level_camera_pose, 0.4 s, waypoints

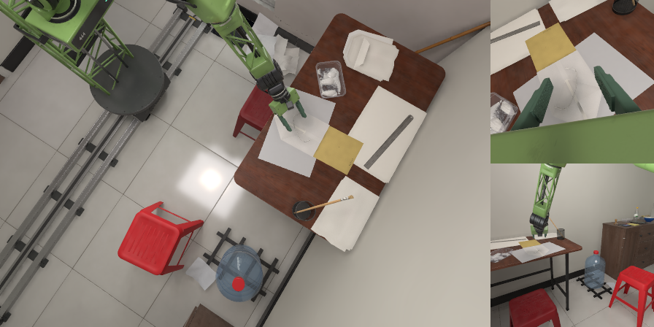R 203 1120 336, 52 64 -56, -73 0 -68, 75. Base. Camera 1992, -1 99 14, 100 1 0
R551780334552564444427500432075 B500500500

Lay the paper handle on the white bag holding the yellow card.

R547773338552564444427500432104
